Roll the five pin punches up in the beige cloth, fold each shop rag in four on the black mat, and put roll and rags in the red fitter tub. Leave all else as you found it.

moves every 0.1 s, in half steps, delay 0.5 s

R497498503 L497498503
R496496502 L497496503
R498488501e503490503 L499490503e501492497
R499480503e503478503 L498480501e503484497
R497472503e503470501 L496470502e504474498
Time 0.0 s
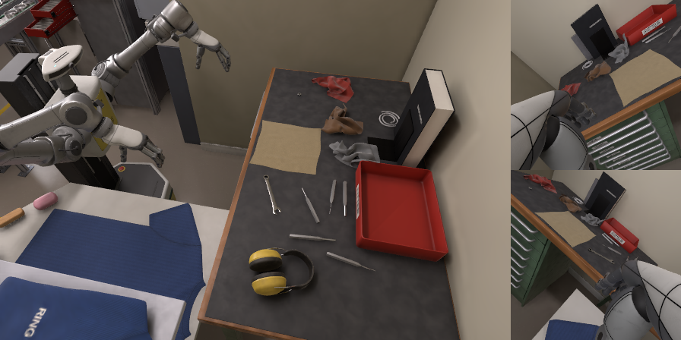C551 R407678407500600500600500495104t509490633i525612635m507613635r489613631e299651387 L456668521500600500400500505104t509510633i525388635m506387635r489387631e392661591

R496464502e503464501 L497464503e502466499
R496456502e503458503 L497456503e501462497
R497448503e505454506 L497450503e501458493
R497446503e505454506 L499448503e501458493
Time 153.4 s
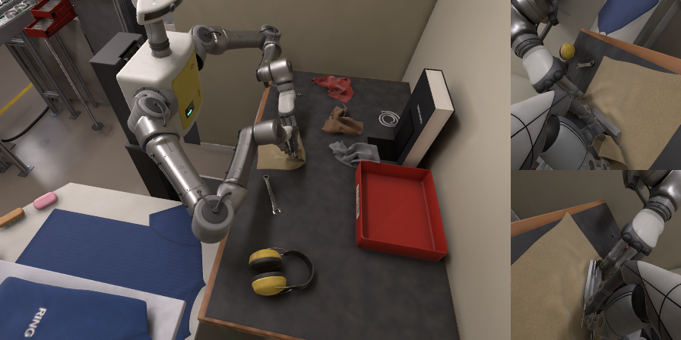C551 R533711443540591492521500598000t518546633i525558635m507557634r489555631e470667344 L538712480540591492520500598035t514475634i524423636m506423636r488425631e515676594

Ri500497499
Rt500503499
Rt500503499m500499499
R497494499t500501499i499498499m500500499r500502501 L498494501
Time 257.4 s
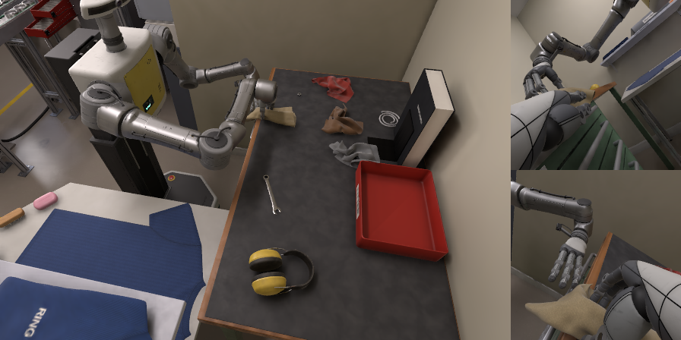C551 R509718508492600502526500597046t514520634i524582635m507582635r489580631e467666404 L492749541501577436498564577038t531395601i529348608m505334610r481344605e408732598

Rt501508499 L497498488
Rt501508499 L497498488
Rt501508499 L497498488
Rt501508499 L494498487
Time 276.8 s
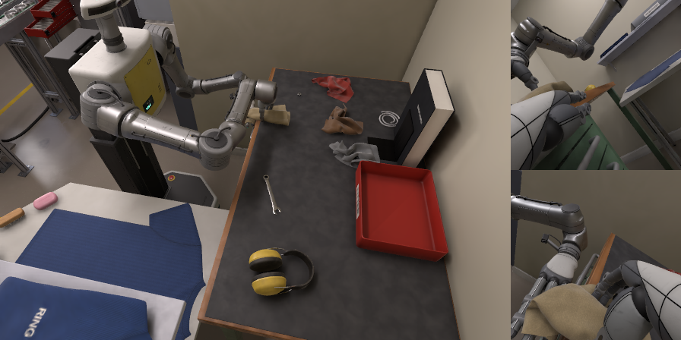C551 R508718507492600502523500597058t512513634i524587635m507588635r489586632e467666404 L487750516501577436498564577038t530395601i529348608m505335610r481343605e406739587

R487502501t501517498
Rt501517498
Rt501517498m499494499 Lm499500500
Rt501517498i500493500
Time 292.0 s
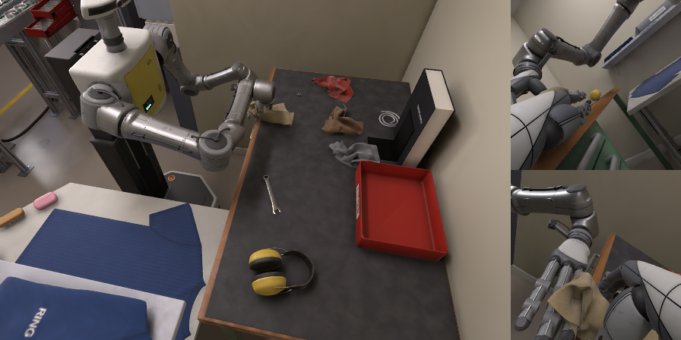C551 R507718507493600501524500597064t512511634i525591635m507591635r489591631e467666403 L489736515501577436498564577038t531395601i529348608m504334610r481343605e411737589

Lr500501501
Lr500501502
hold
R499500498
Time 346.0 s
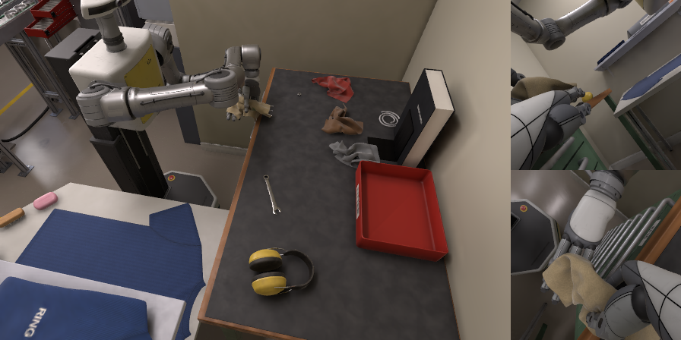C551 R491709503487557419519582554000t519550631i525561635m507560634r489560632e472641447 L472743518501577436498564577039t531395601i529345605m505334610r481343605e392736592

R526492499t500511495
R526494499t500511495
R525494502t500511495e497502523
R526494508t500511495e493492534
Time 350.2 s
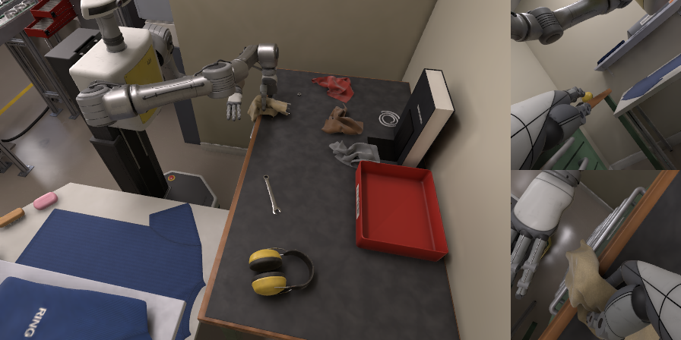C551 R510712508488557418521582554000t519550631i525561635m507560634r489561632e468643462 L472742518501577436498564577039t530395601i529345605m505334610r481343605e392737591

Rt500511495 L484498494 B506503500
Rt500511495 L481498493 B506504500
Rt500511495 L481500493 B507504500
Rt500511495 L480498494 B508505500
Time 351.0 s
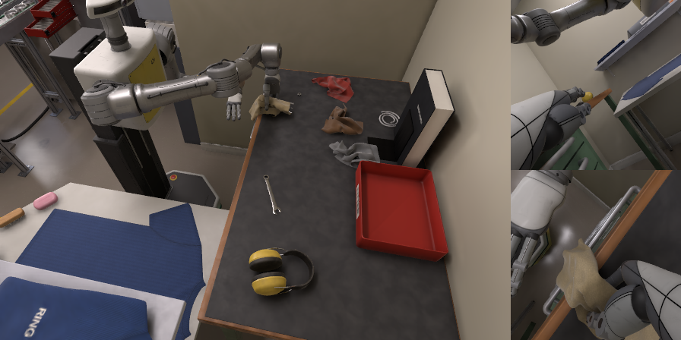C551 R514712509488557418521582554000t519550631i525561635m507560634r489561632e472643463 L472742518502577436498564577039t531395601i529345605m505334610r481343605e392737592

Rt500511495 L479498492 B509505500
Rt500511495 L477498493 B509505500
Rt500511495 L479498492 B508505500
Rt500511495 L481498491 B508505500
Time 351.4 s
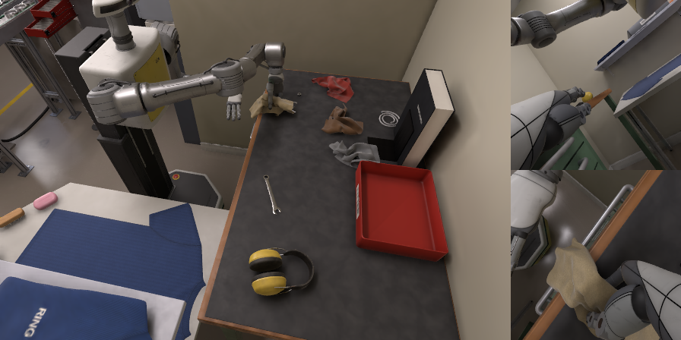C551 R518712510488557418521582554000t519550631i525561635m507560634r489561632e477643465 L472742518502577436498564577039t531395601i529345605m505334610r481343605e392737593

Rt500511495 L481498493 B508504500
Rt500511495 L482498495 B507504500
Rt500511495 L484498494 B506504500
Rt500511495 L487498495 B505503500
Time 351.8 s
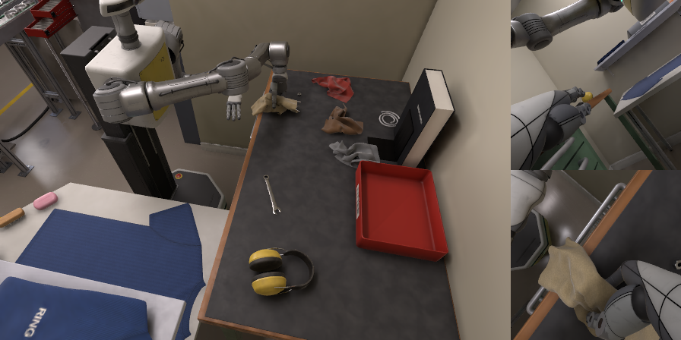C551 R522712512488557418521582554000t519550631i525561635m507560634r489561632e481643466 L472742518502577436498564577039t531395601i529345605m505334610r481343605e392736594

Rt500511495 L489498496 B504502500
Rt500511495 L492498497 B503502500
Rt500511495 L494498496
Rt500511495 L495498498
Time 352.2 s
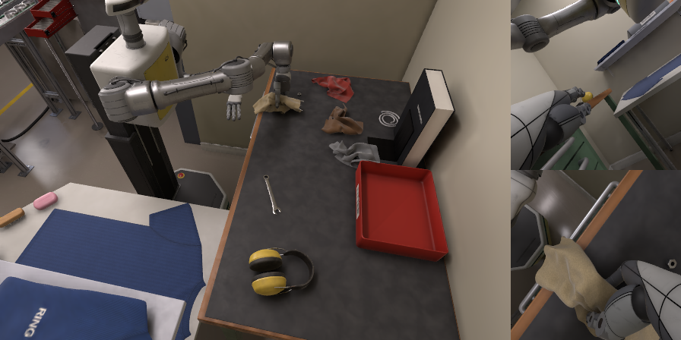C551 R526712513488557418521582554000t519550631i525561635m507560634r489561632e484643467 L472742518502577436498564577039t531395601i529345605m505334610r481343605e392736595

Rt500511495 L492498497 B502501500
Rt500511495 L488498497 B504502500
Rt500511495 L489500496 B504503500
Rt500511495 L494500496 B503502500
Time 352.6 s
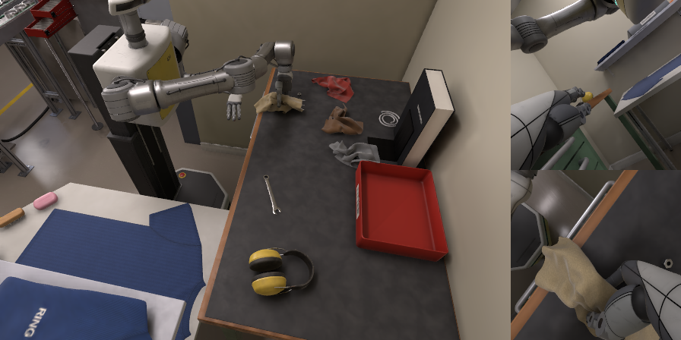C551 R527712513488557418521582554000t519550631i525561635m507560634r489561632e486643468 L472742518501577436498564577039t531395601i529345605m505334610r481343605e393735595

Rt500511495 L495498498
Rt500511495
Rt500511495
Rt500511495
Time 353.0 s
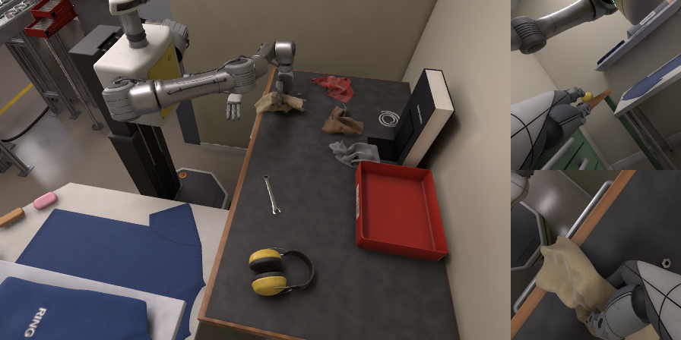C551 R529712514488557418521582554000t519550631i525561635m507560634r489561632e487643468 L472742518502577436498564577039t530395601i529345605m505334610r481343605e392735595

Rt500511495
R497496499t500511495
Rt500511495
Rt500511495
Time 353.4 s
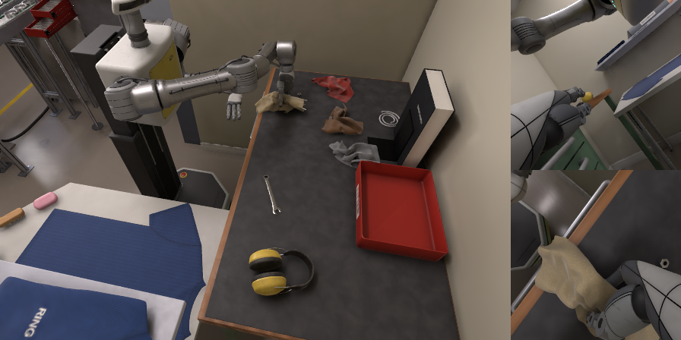C551 R529712514488557418521582554000t519550631i525561635m507560634r489561632e487643468 L472742518501577436498564577039t531395601i529345605m505334610r481343605e392735595

Rt500511495
Rt500511495
R497496499501500497500t500511495
R497496499500500496500t500511495
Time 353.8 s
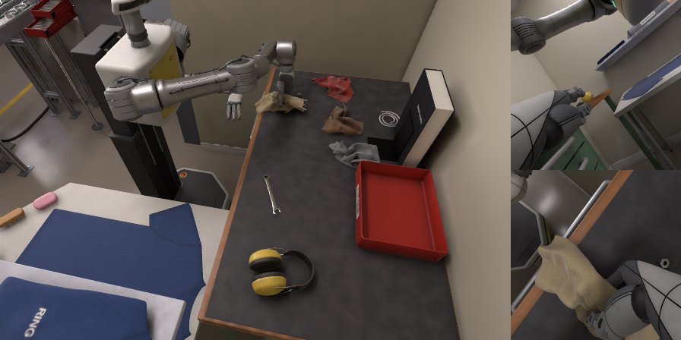C551 R529712514488557418521582554000t519550631i525561635m507560634r489561632e487643468 L472742519501577436498564577039t531395601i529345605m505334610r481343605e393735595

R499496498498500492500t500511495
R502496499499500489500t500511495
R504496498499500487500t500511495
R504498498499500487500t500511495
R502498499499500487500t500511495
R502496499499500487500t500511495
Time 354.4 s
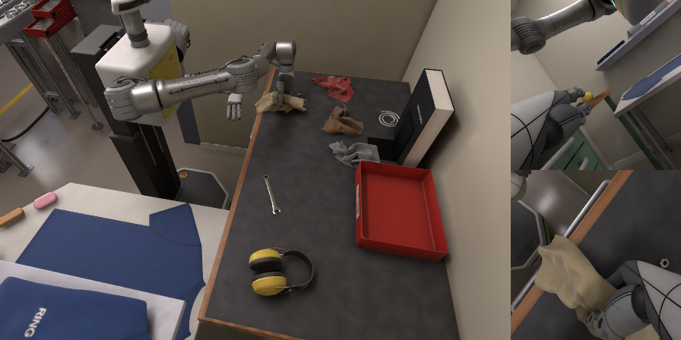C551 R529712514489556418522582553000t519550631i525561635m507560634r489561632e487643468 L472742518501577436498564577039t531395601i529345605m505334610r481343605e393735595

R504496498499500487500t500511495
R504498498499500487500t500511495
R502498499499500487500t500511495
R502498499499500487500t500511495
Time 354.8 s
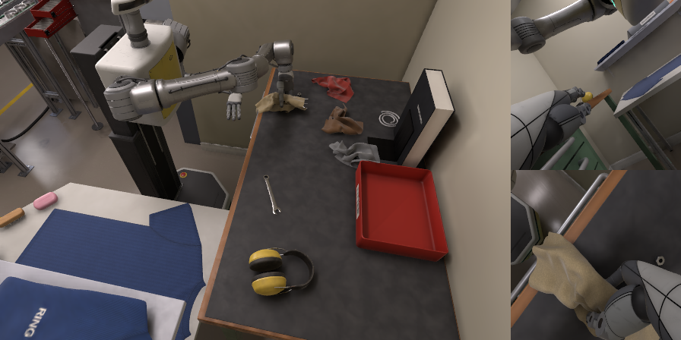C551 R530713514494556417529580552000t519550631i525561635m507560634r489561632e488642467 L472742518501577436498564577039t531395601i529345605m505334610r481343605e393735595

R502498499499498487500t500511495
R504498500499498487500t500511496
R504496498499500487500t500511496
R502496499499500487500t500511495
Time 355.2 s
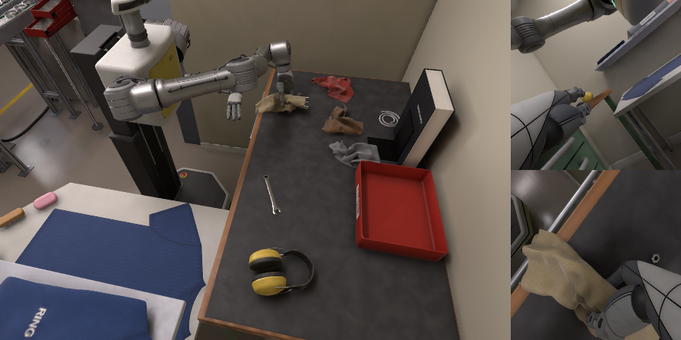C551 R532713514498555416536579550000t519550631i525561635m507560634r489560632e488641467 L472742518501577436498564577039t531395601i529345605m505334610r481343605e393735595

R502498499499500489500t500511495i498489496
R502498499500500491500t500511495
Rt500511495
Rt500511495
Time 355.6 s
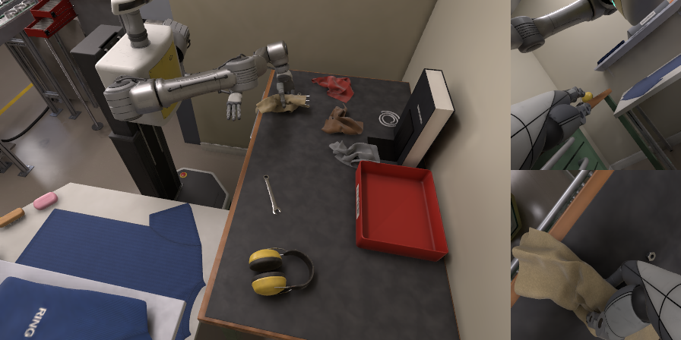C551 R533713514503553415542576549000t519550631i525561635m507560634r489560632e488641467 L472742518501577436498564577039t531395601i529345605m505334610r481343605e393735595

Rt500511495
Rt500511495
Rt500511495
Rt500511495
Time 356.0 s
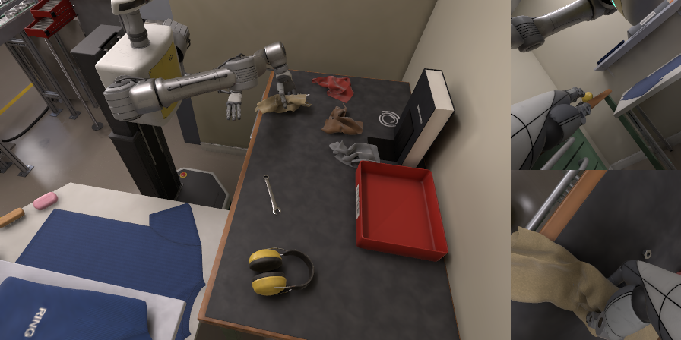C551 R534714514507552415547574549000t519550631i525561635m507560634r489560632e488641467 L472742518501577436498564577039t531395601i529345605m505334610r481343605e393735595

Rt500511495
Rt500511495
Rt500511495
Rt500511495
Rt500511495
R497496499501500497500t500511495
R497496499500500496500t500511495
R497494499499500494500t500511495
R497494499498500492500t500511495
R497494499498500492500t500511495
R499494498498500492500t500511495
R499494498500500491500t500511495
R497494499500500491500t500511495
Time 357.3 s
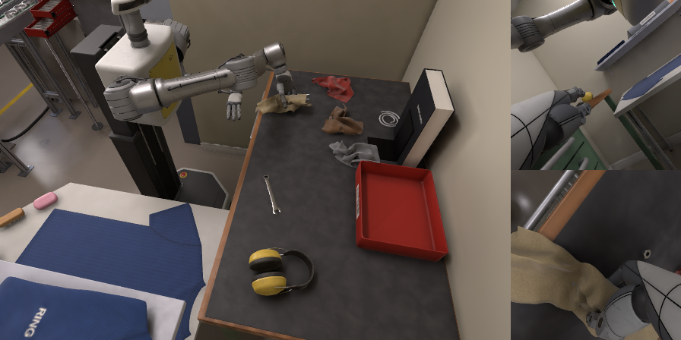C551 R535714514508551415549573548000t519550631i525561635m507560634r489560632e487640467 L472742518501577436498564577039t531395601i529345605m505334610r481343605e393735595

R497494497498500492500t500511495e501508502
R499494498498500492500t500511495e502518499
R499496498500500491500t500511495e503516501
R497496499500500491500t500511495
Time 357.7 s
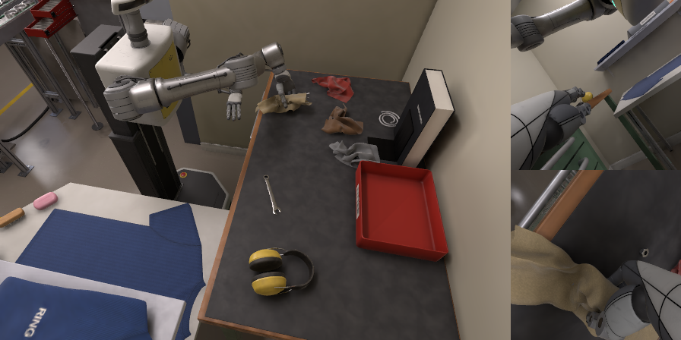C551 R535713514510550414553571547000t519550631i525561635m507559634r489560632e487640468 L472742518501577436498564577039t531395601i529345605m505334610r481343605e393735595

R497494497498500492500t500511495
R497494499498500492500t500511495m499497499
R499496498498500492500t500511495
R499498498498500492500t500511495
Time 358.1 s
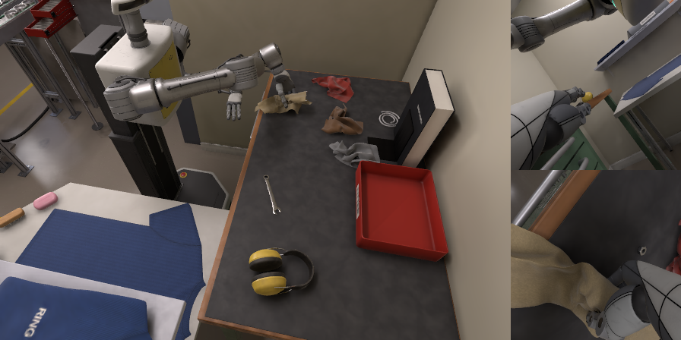C551 R535713514513548413557568546000t519550631i525561635m507559634r489559631e488642467 L472742518501577436498564577039t530395601i529345605m505334610r481343605e393735595

R499496498498500492500t500511495
R499496498499500494500t500512495
R497498499500500496500t500512495
Rt500512495
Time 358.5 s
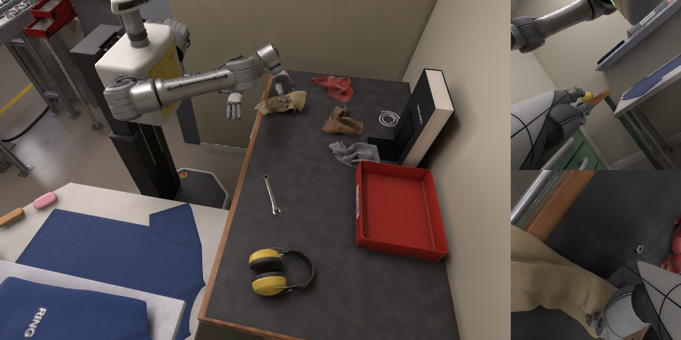C551 R536712514516546413561565545000t519550631i525561635m506559634r489558631e488641467 L472742518501577436498564577039t531395601i529345605m505334610r481343605e392735595

Rt500512495
Rt500512495m500497499
Rt500512495
Rt500512495
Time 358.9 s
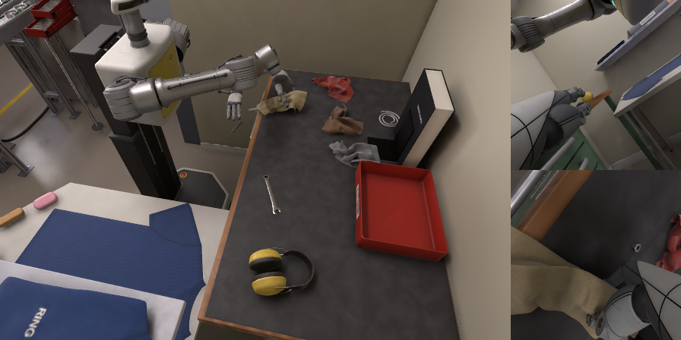C551 R536712513518544412564563545000t519550631i525561635m506559634r489558631e487641468 L472742518501577436498564577039t531395601i529345605m505334610r481343605e393735595

Rt500512495
Rt500512495
Rt500512495
Rt500512495
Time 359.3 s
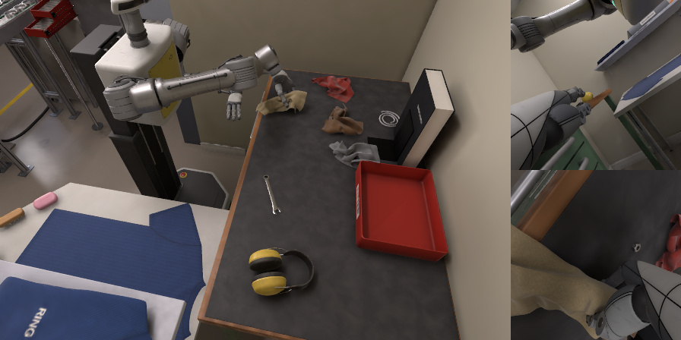C551 R536712514518544412564563545000t519550631i525561635m506559634r489558631e487641468 L472742518501577436498564577039t531395601i529345605m505334610r481343605e393735595

Rt500512495
Rt500512495
Rt500512495
Rt500512495
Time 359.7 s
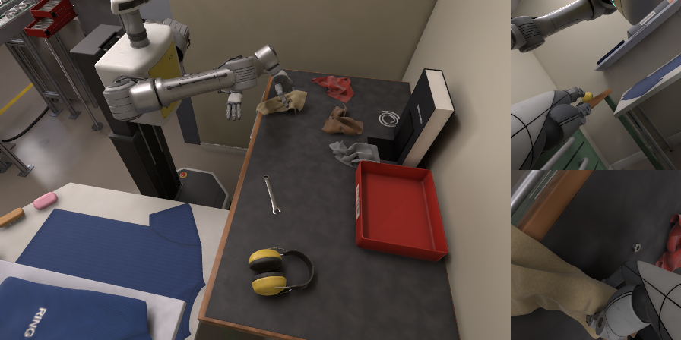C551 R536712514518544412564563545000t519550631i525561635m506559634r489558631e487641468 L472742518501577436498564577039t530395601i529345605m505334610r481343605e393735595

Rt500512495
Rt500512495
Rt500512495
Rt500512495 Lt499503503i499501502m500501501
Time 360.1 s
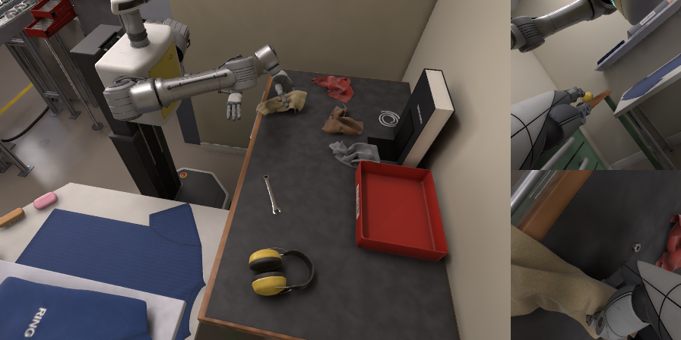C551 R536712514518544412564563545000t519550631i525561635m506559634r489558631e487641468 L472742518501577436498564577039t531395601i529345605m505334610r481343605e393735595

Rt500512495 Lt494523520i495510511m499520516r500510509
Rt500512495i498488496 Lt487559535i491521519m499578523r502550525
Rt500512495 Lt482594531i489537525m501610489r506597506
Rt501512495 Lt484593514i492529518m503593457r508598464
Rt501513494m500497498 Li496522511m503544452r506563446
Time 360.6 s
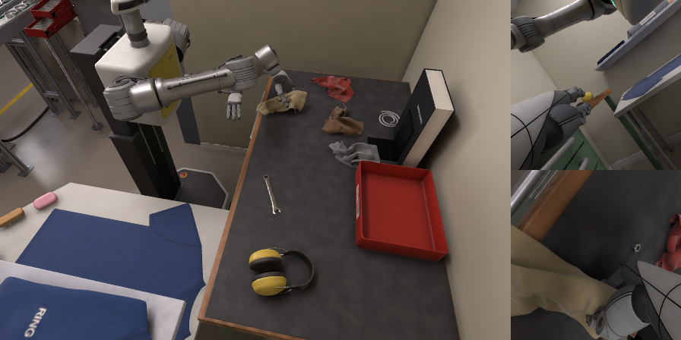C551 R536712514518544412564563545000t519550631i525561635m506559634r489558631e487641468 L472742518501577436498564577039t530396601i529345605m505334610r481343605e393735595

Rt501513494
Rt501513494 Lt499510497m500502492
Rt501513495 Lm500500494r500500494
R498496496t501513495 L498500501502500499500t501497500i500504501r500499495
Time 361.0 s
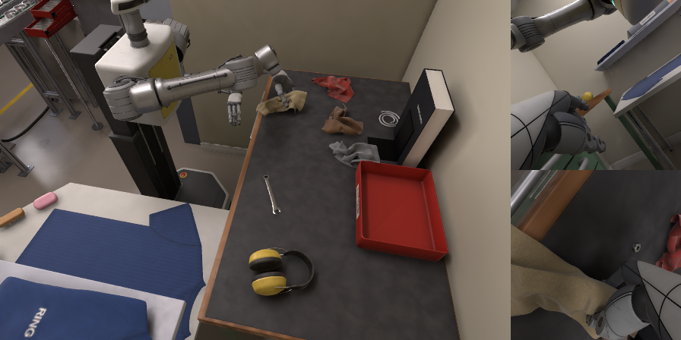C551 R536712514518544412564563545000t519549632i525561635m506558634r489558631e487641468 L472742518501577436498564577053t513480638i517378630m505444609r486438615e392735595

R498496496503498501500t501513495 L499504503504498500500t501493500i500507501
R500498496505498502500t501513494m500496499 L499512507510498502500t502490501i500509501
R502498495508498503500t501513494i498488495 L498516510512496503500t502489500i500510500
R502498495509496505500t501513494 L500522513517494503500t502489499i500510500
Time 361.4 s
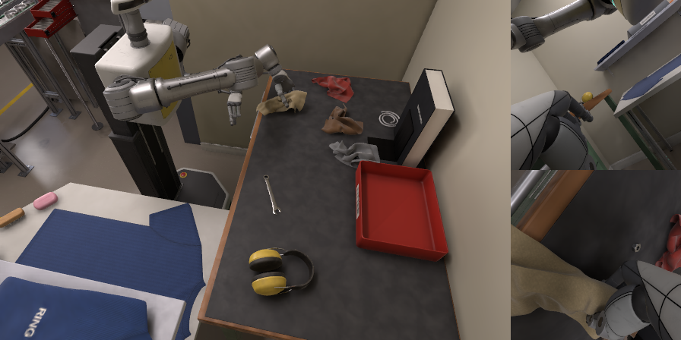C551 R536712514518544412564563545000t519550632i525561635m506558634r489558631e487641468 L472742518501577436498564577072t509509633i516387634m507453583r489457575e392735595

R502498495511496506500t501513494 L499526518521494503500t502489495i499511497
R504498494511496506500t501513494r500498499 L498530521524494504500t503489492i500511494
R505498491511496506500t501513494 L500530520524494504500t503490490i500510491
R505500491512496508500t501513494 L500530520524492504500t502490493i500510491
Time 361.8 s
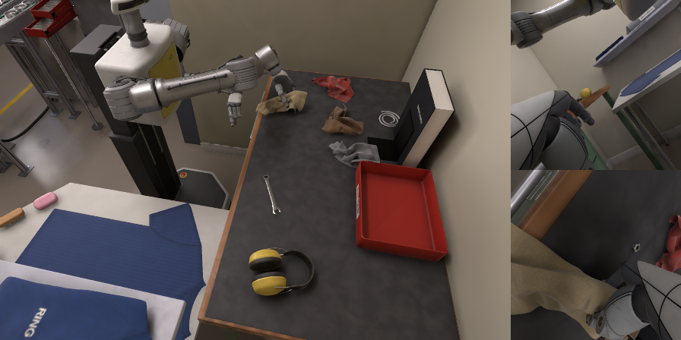C551 R537712513518547414562562547000t519550632i525561635m506558634r489558631e488641465 L472745520501580441496559580057t510499634i517398635m507453580r489456571e392734596

R503500492512494508500t501513494 L499530518524492504500t502490496i501509494e501504497
R505498491512494508500t501513494 L500530520524492504500i501510497
R506498493512496508500t501513494 L500530520524494504500i501509499
R506498493512496508500t501513494 L500532520524494504500t500498500i500505500
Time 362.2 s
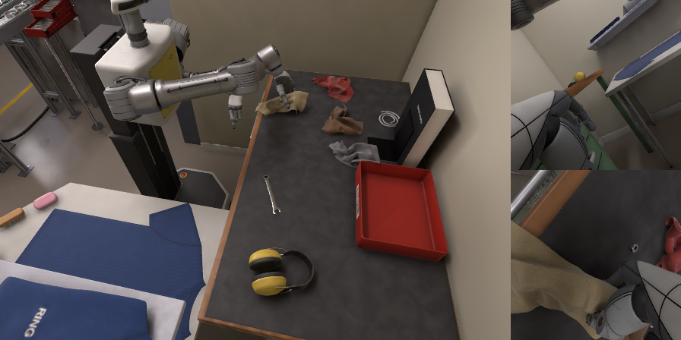C551 R538713512519555418558561554000t519550632i525561635m506558634r489557630e490641460 L472752525501589455490545589035t514484626i516413630m507453580r489456571e392733598

R504500494512496508500t501513494 L500532520524494504500t500498500i500503500
R503500492511496506500t501514494 L500532520524492504500t501496500
R503500492513496505500t501514494 L500532520524492504500t500502499i501504499
R505498491512496508500t501514494 L500532520524494504500t500497499i501508498m500500498r500500498e508508488
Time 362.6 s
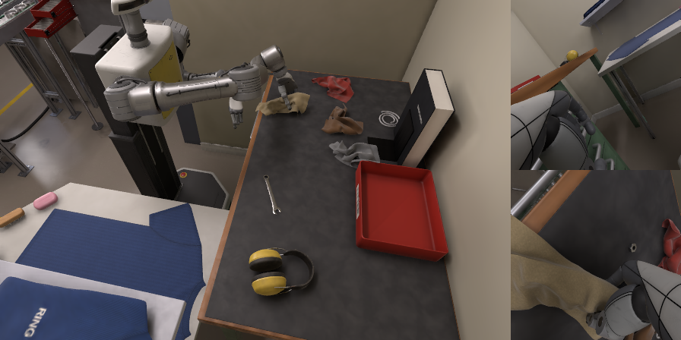C551 R539714511518563424552559562000t519549632i525561635m506558634r489556630e491641453 L473760531499596471484529594020t515475622i517425624m507453580r489456571e392733598

R505498491512494508500t501514494 L499532518524494504500t500498500i500501500m500500501r501500500
R506500493512494508500t501514494 L499532518524494504500t500495500i500501500m500500499
R506500493512496508500t501514494 L500532520524494504500t500498501i499496501m500500501r500500501
R504500494512496508500t501514494 L501532522526492504500
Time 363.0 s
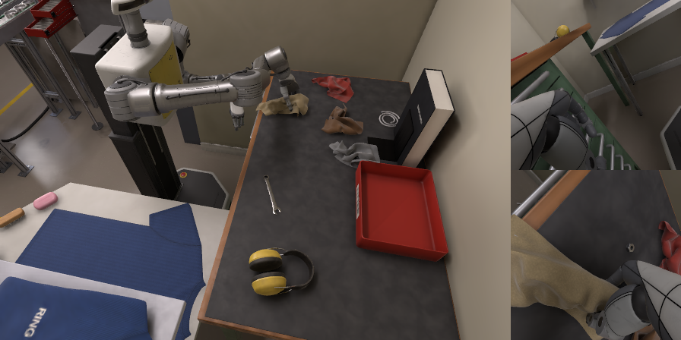C551 R541714510517570431547556568000t519549632i525561635m506558634r489556630e492642447 L473767536496599488477511597016t516473622i518428623m507453580r489456571e393734598

R503498492511496506500t501514494 L500534520526492504500m500500501
R505498491511496506500t501514494 L501534517524494504500
R505500491512496508500t501514494 L501532517524494504500
R505500491512494508500t501514494 L500532520524494504500
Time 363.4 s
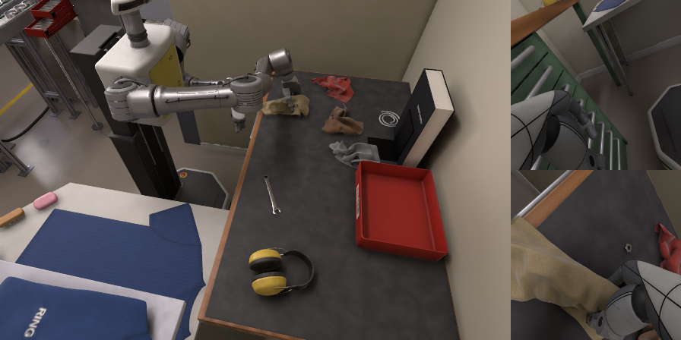C551 R542715509515577438540553575000t519549632i525561635m506558634r489556630e492644442 L473775541493600505473493596012t516470622i518430623m507453579r490456571e394735596

R506498493512494508500t501514494 L500534520524494504500
R504500494511496506500t501514494 L501532517521494503500e513510485
R504500494510498507500t501514494i498488496e499504489 L500526515519494502500e510510484
R501498493507498506500t501514494 L499520512514496502500
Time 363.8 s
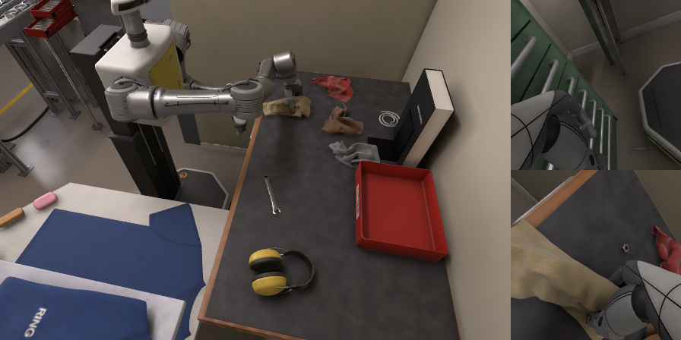C551 R543716508513583445535548580000t519549632i525561635m506558634r489556630e492646437 L474783546488597523468475591013t516470622i518428623m507453580r489456571e397737594

R500496496505498502500t501514494 L500514509510498502500
R499498498505498502500t501514494i498488495m500496498 L500508504507498501500
Rt501514494
R497498499500500500500t501515494
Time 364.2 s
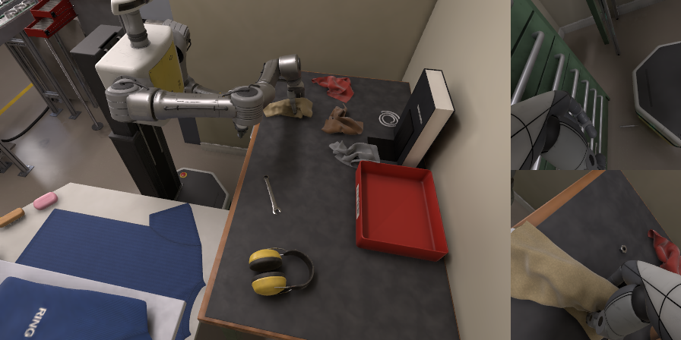C551 R545717507510587452530543585000t519549632i525561635m506558634r489556630e492648433 L474790551483591537465459585013t516470622i518428623m507453580r489456571e399738592

Rt501514493
R497496499t501514493
Rt501514493
Rt501514494
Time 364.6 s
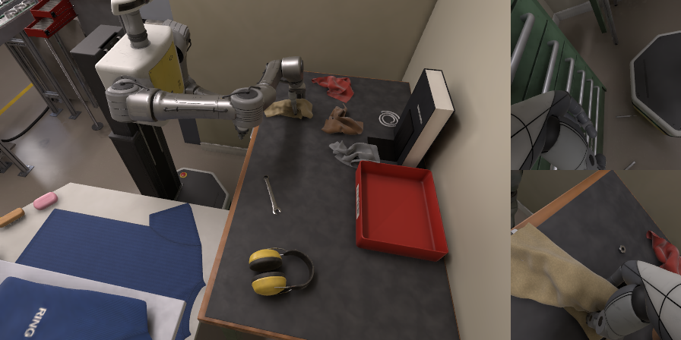C551 R545717507509589455528541587000t518549632i525560635m506558634r489556630e492648432 L474792553482589542465454582013t516470622i518428623m507453580r489456571e400739591

Rt501515494
Rt501515494
R499498494500502500500t501515494
R502498490503504501500t501514493
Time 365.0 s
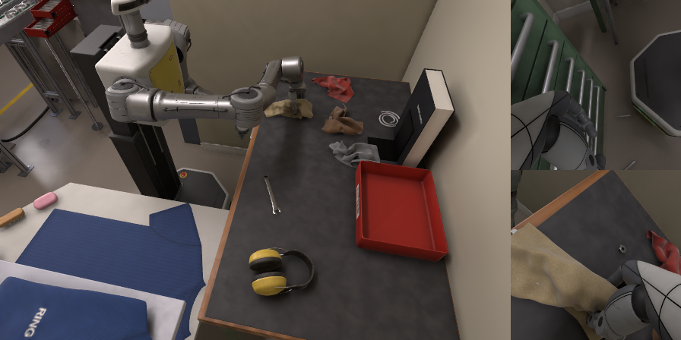C551 R545717507509589455528541587000t518549632i525560635m506558634r489556630e492648432 L474792553482589542465455582013t516470622i518428623m507453580r489456571e400739591

R507498486503508503500t501514493
R511496482503510503500t501514494
R514496478505512502500t501514494
R516496473508514503500t501514494
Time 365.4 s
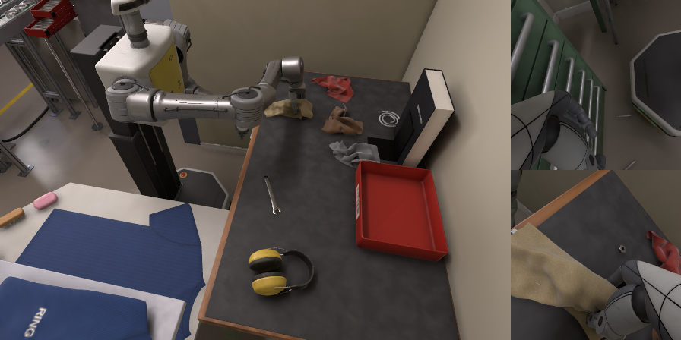C551 R545717507509589455529541586000t519549632i525560635m507558634r489556630e492648432 L474792553482589542465455582013t516470622i518428623m507453580r489456571e400739591

R517498470508516503500t501514494
R517498470506516504500t501514494
R515498471505514502500t501514494
R513496470505514502500t501514494
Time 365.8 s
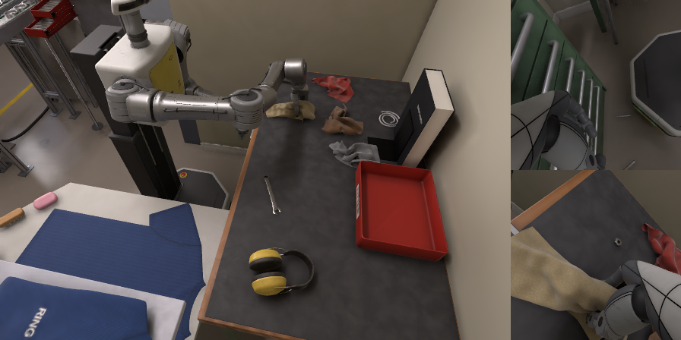C551 R548717503504590457534539585000t519549632i525560635m506558634r489556630e492649430 L474792553482589542465455582013t516470622i518428623m507453580r489456571e400739591

R512496468505514502500t501514494
R511498466505512502500t501514494
R507498468507514501500t501514494
R506498469507516501500t501514494
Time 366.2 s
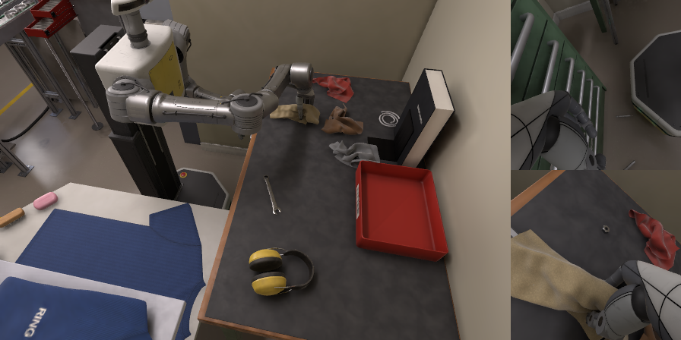C551 R552717497497592461543536583000t519549632i525560635m506558634r489556630e492650426 L474792553482589542465455582013t516470622i518428623m507453580r489456571e400739591

R506498469506516499500t501514494
R506498469506516499500t501514494e495500476
R505498467506516499500t501514494
R502496466506516499500t501514494
